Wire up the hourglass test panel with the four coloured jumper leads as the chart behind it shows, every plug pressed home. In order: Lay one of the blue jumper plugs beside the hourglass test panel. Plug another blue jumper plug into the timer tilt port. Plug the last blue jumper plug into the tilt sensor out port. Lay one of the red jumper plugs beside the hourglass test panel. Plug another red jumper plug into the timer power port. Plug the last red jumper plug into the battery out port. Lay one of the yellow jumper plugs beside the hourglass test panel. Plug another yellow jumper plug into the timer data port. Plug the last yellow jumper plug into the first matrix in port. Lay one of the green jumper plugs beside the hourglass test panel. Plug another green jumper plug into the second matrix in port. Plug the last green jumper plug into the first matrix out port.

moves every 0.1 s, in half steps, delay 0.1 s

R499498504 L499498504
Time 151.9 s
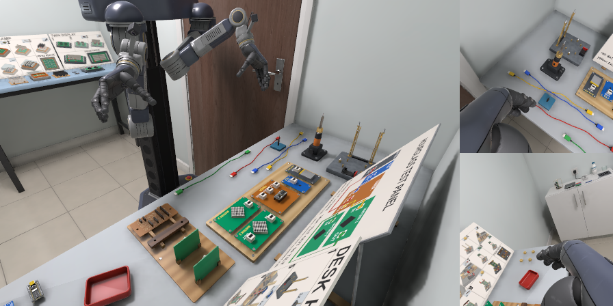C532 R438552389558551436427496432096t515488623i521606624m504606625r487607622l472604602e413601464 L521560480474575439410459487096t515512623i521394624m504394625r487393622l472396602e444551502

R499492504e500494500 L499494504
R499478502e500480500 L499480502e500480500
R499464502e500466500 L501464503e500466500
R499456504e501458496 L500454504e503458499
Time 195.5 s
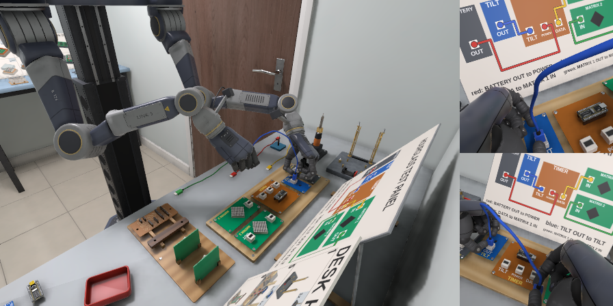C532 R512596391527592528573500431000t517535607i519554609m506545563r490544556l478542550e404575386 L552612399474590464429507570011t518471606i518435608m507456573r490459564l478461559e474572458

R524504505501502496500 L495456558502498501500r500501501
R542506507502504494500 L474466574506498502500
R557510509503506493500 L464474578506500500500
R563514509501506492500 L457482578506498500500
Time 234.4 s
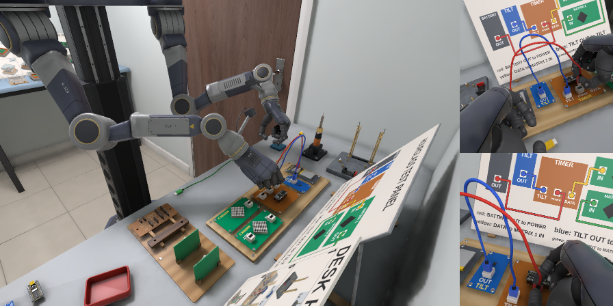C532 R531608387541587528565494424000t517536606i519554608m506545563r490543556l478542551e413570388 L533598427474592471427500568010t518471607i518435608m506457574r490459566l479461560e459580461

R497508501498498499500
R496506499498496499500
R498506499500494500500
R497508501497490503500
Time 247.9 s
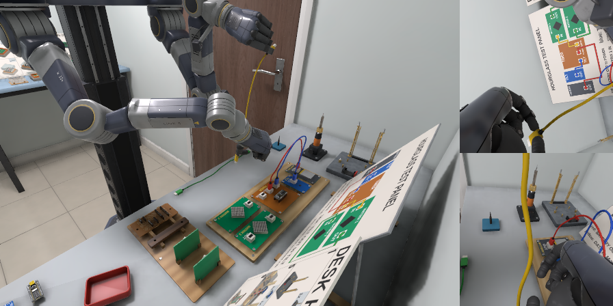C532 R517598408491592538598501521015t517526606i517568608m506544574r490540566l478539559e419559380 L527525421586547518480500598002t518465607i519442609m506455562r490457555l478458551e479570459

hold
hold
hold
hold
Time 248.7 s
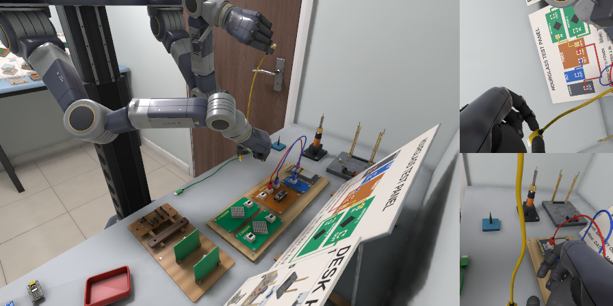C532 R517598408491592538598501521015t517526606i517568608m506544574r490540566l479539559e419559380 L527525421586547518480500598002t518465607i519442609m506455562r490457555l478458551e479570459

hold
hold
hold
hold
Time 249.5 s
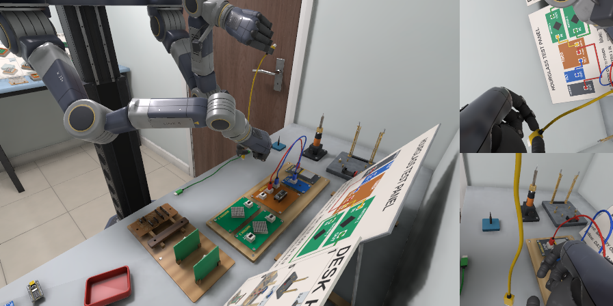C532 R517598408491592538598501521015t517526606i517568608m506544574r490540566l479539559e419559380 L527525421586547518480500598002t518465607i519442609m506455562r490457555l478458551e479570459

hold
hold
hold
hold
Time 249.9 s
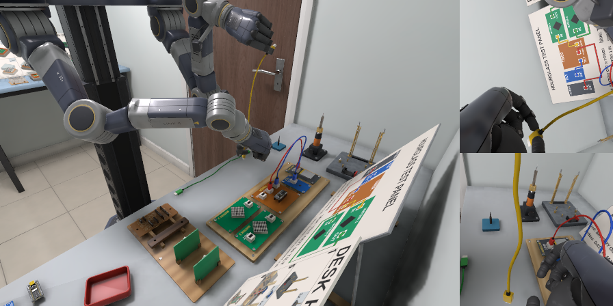C532 R517598408491592538598501521015t517526606i517568608m506544574r490540566l479539559e419559380 L527525421586547518480500598002t518465607i519442609m506455562r490457555l478458551e479570459

hold
hold
hold
hold
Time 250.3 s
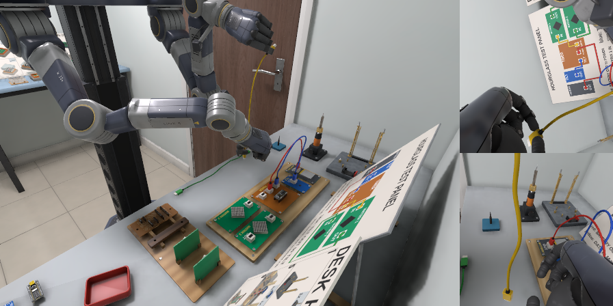C532 R517598408491592538598501521015t517526606i517568608m506544574r490540566l478539559e419559380 L527525421586547518480500598002t518465607i519442609m506455562r490457555l478458551e479570459

hold
hold
hold
hold
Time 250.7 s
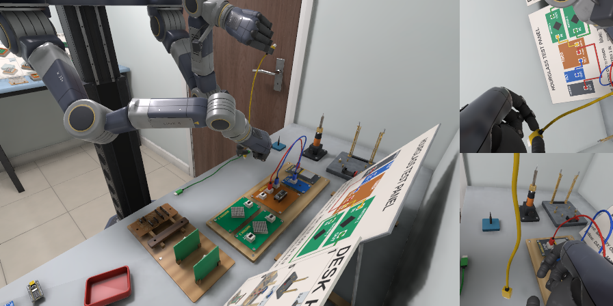C532 R517598408491592538598501521015t517526606i517568608m506544574r490540566l478539559e419559380 L527525421586547518480500598002t518465607i519442609m506455562r490457555l478458551e479570459

hold
hold
hold
hold
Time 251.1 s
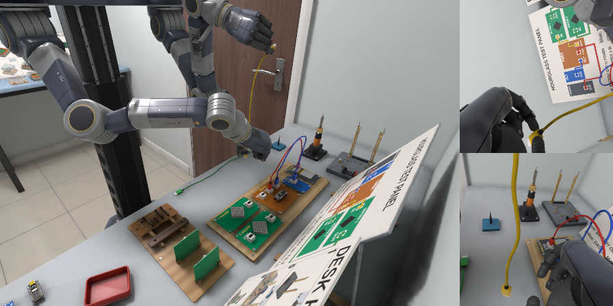C532 R517598408491592538598501521015t517526606i517568608m506544574r490540566l479539559e419559380 L527525421586547518480500598002t518465607i519442609m506455562r490457555l478458551e479570459

hold
hold
hold
Lt502491495i502510494
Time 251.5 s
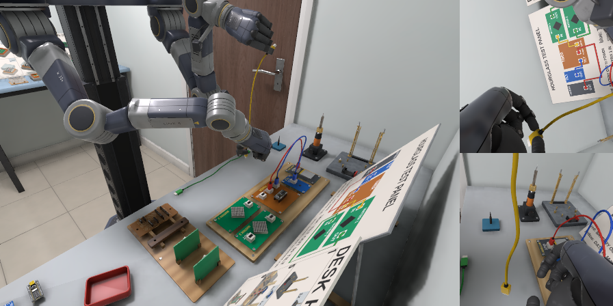C532 R517598408491592538598501521015t517526606i517568608m506544574r490540566l479539559e419559380 L527525421586547518480500598002t518465607i519442609m506455562r490457555l478458551e479570459

hold
hold
hold
hold
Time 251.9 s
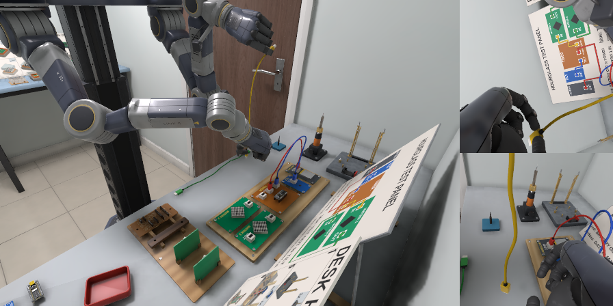C532 R517598408491592538598501521015t517526606i517568608m506544574r490540566l479539559e419559380 L527525421586547518480500598002t519466606i520442608m506455562r490457555l478458551e479570459

hold
hold
hold
hold
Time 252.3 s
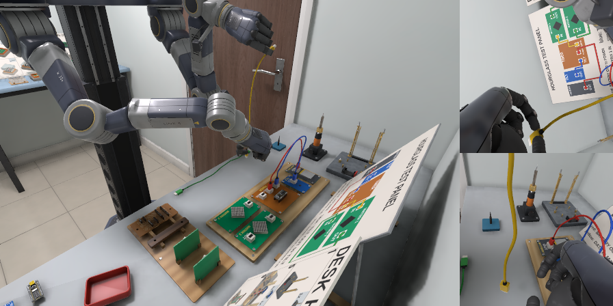C532 R517598408491592538598501521015t517526606i517568608m506544574r490540566l479539559e419559380 L527525421586547518480500598002t519466606i520442608m506455562r490457555l478458551e479570459

hold
R491512518503504499500t500501501i500499500e490510498
R487526534507506498500
R487522529510508497500t500501500
R490512520508508497500
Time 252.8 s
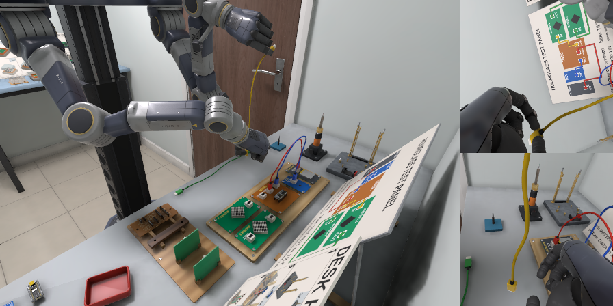C532 R516601411493591541598500518014t517527607i517567608m506544574r490540566l479539559e417561380 L527525421586547518480500598002t519466606i520442608m506455562r490457555l478458551e479570458

R491510522505504498500
R492510531
R493506523
hold
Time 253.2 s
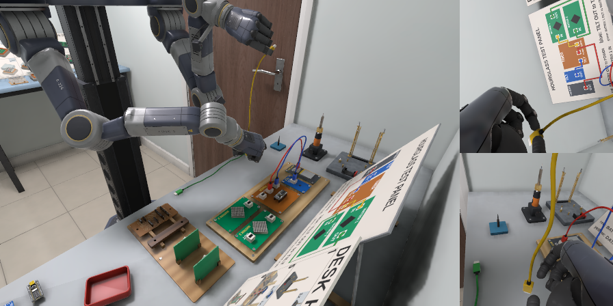C532 R514603417496589545599497515013t517527606i517567608m506544574r490540566l479539559e414566382 L527525421586547518480500598002t519466606i520442608m506455562r490457555l478458551e479570458

hold
hold
R498498506500498500500t500504500i500495500
R498498510501496498500
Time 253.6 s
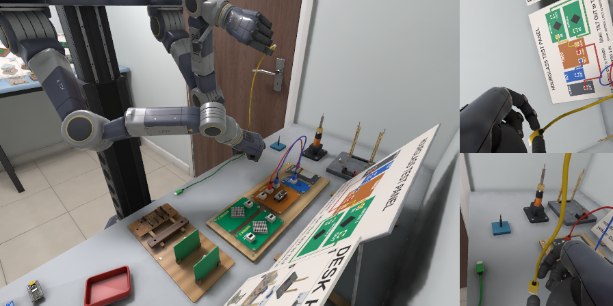C532 R514604418496589545599497515013t517527606i517567608m506544574r490540566l479539559e413566382 L527525421586547518480500598002t519466606i520442608m506455562r490457555l478458551e479570458

R499498508i500495500
Rt501502500i501495500
Rt500502500i500495500
R497498501t500502500i501495500
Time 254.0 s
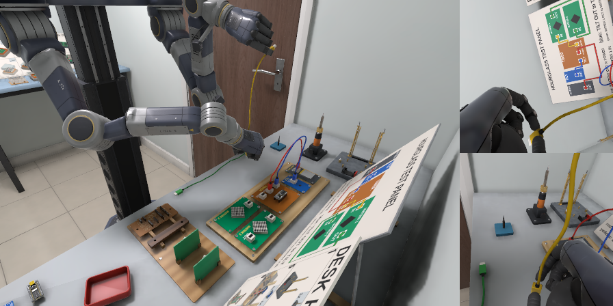C532 R514604419495589545599497517006t517531606i518562608m506544574r490540566l479539559e414566383 L527525421586547518480500598002t519466606i520442608m506455562r490457555l478458551e479570458

Rt500503500i501495500
Rt500503500i501495500
Rt500503500i500495500
Rt500500499i500499500
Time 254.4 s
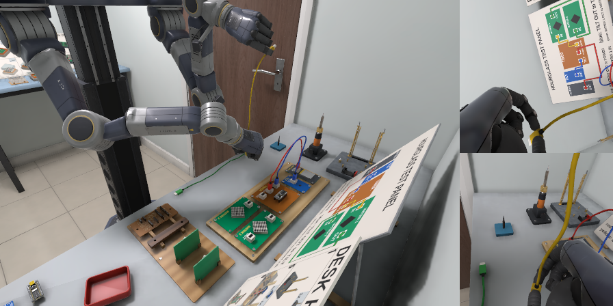C532 R514603419495589545599497517000t518534607i519556608m506544574r490540566l479539559e414566383 L527525421586547518480500598002t519466606i520442608m506455562r490457555l478458551e479570458

Rt501506496i501493495m500500499r500500498l500500499
Rt502513492i503487490m500500497r500500497l500500497
Rt502519489i504483487l501500497
Rt502518489m500500497r500500497
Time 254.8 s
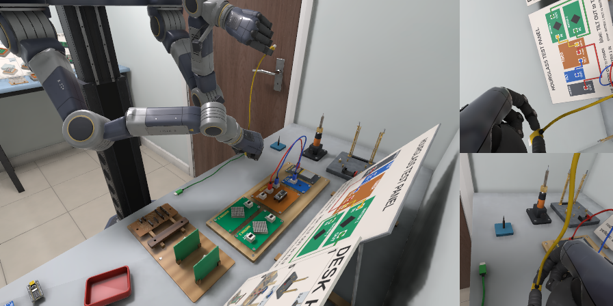C532 R514603419495589545599497517000t518535606i519554608m506544573r490540565l478539558e414566383 L527525421586547518480500598002t519466606i520442608m506455562r490457555l478458551e479570458

R494490493496504500500t502519489i504481487m500500497r500500497l501501498 L501510513494496504500
R489478485494512500500m500500497l501501498 L506524530489494513500
R486470480492518499500m500500497r500500497l500500498 L508532540484492520500t502491496
R485468477489520500500t503519488i504481486m500500497r500500497l500500498 L507534543481490521500
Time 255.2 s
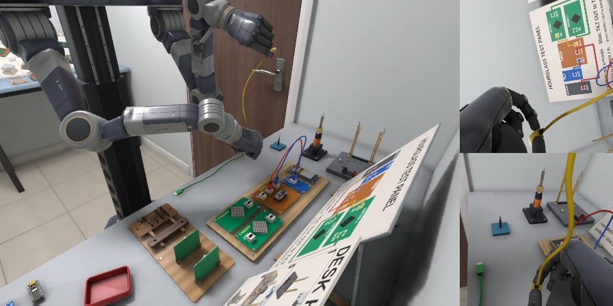C532 R513601417497590543599497512000t517535606i519554609m507544569r490540561l479540555e412567381 L528528424583552518477503597002t519466606i520442608m506455562r490457555l478458551e478571460

R485464473489522500500 L510540547480488524500
R484460470487526499500m500500497r500501497l500501498 L512548552477488528500
R482454468485528499500 L512554554473486531500
R482450468485532499500 L512560554472484534500
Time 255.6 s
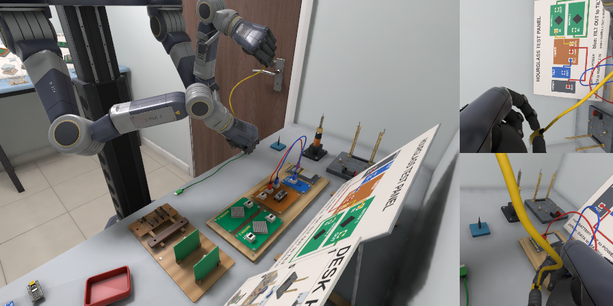C532 R511594411505594535600497495000t518535606i519554609m507544566r490540558l479540553e408567378 L530538434571569514468514594002t519466607i520442608m506455562r490457555l478458551e475577466

R481444467483536500500i504482485m500501498r499501499l500501499e500486483 L509566549469484537500
R479440464480538501500 L505572543465482540500
R481438465478540500500 L499578530464480544500
R482436469478540500500r500502499 L494582517463480546500
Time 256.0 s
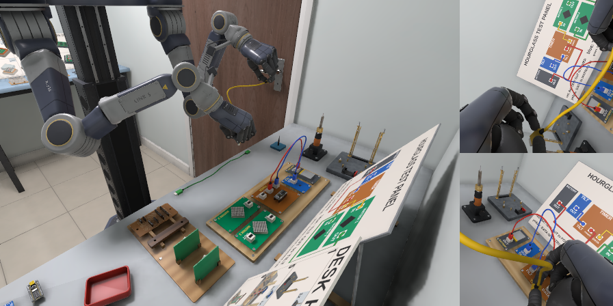C532 R507582402513597520595494469000t518535606i519554609m507545563r490541557l478542551e407565375 L531554444546589502451524584002t519466607i520443608m506455562r490457555l478458551e468583473

R485432473475526503500 L486584497461480545500
R488432476470510510500 L479584477461480545500
R488436481467502513500 L471584459464480544500
R490438486469500514500e539438487 L465582446465480542500
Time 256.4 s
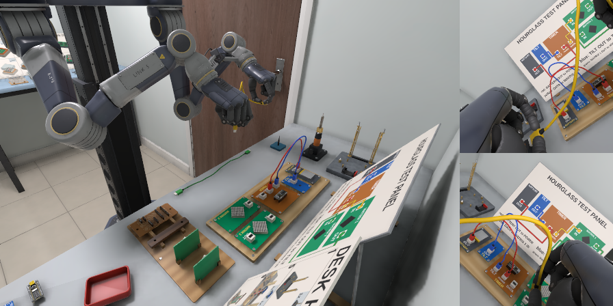C532 R504567395513599498587488452000t518535606i519554609m507545563r490543556l478542551e414557373 L528573443514597479430525567002t519466607i520443608m506455562r490457555l478458551e455588482

R492442488472500513500 L462576436466482538500t502490495i500510493
R495446492475498510500 L460570431469484535500t503487494i501512492
R496452494477498509500 L461564429471486532500t503485492i502514491
R495458496477500509500 L462558432474486529500t502483491i503514491
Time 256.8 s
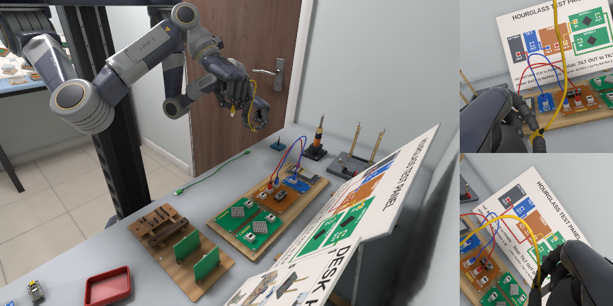C532 R502554391505597477588485455000t518535606i519554609m507545563r490543556l478542551e422545372 L519590428490589455415516550003t520466607i518443608m506455562r490457555l478458551e443591492

R494464498480500507500 L464552437477488526500t502481489i504516489
R496468499485500507500 L467544440479490522500t502479488i504518488
R496470499487500506500 L471540446481490521500
R496472499487500506500 L473536453485492518500
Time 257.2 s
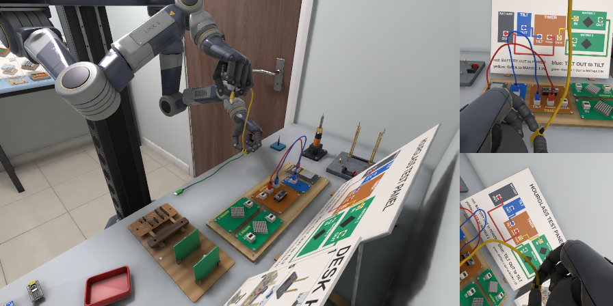C532 R502546390499593463589484458000t518535606i519554609m507545563r490543556l478542551e427537373 L511602413478576438409506540002t520466607i518443608m506455562r490457555l478458551e438591499

R496482499490500503500 L482522469489494511500t501481489i504517489
Lt501485491i503514491
Lt500489494i502510494m500500499
Lt500490494i502509494
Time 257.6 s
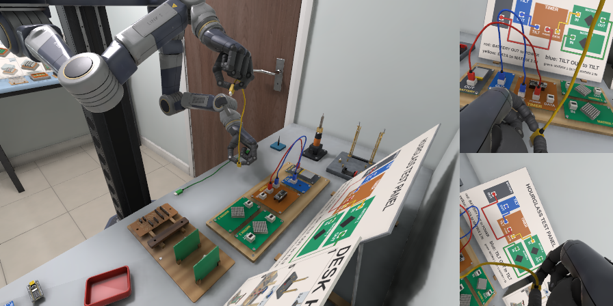C532 R501542389497590456590483459000t518535606i519554609m507545563r490543556l478542551e428534373 L507607406474568431407500536002t520465607i518442608m506455562r490457555l478458551e438591500

Lt500492495i501508495
Lt500496498i501503498m500500501
Lt500501500i500499500m500500501
Lt500502500i500498500
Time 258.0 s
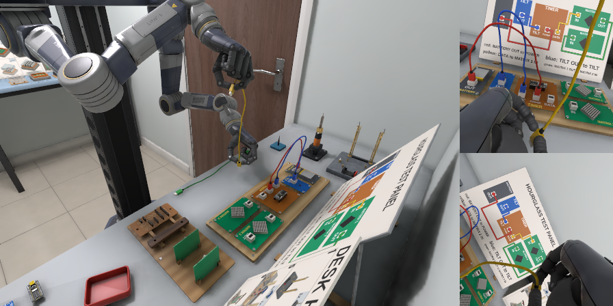C532 R501542389497590456589483459000t518535606i519554609m507545563r490543556l478542551e428534373 L507607406474568432407500536002t520466607i518442608m506455562r490457555l478458551e438591500

Lt500504501i499497500
Lt500504501i499496500
Lt499507500i499491500m500501504r500502504l500501503
Lt498505499m500502507r500501503
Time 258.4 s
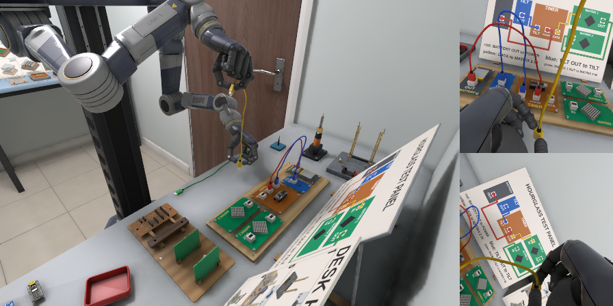C532 R501542389497590456589483459000t518535606i519554609m507545563r490543556l478542551e428534373 L507607406474568432407500536008t520470608i518438608m506455563r490457555l478458551e438591500

Lm500502507r500502507l501502506
Lt498501499m500501507r500501504l501501503
Lm500500505
L502494507r500500502l500500502
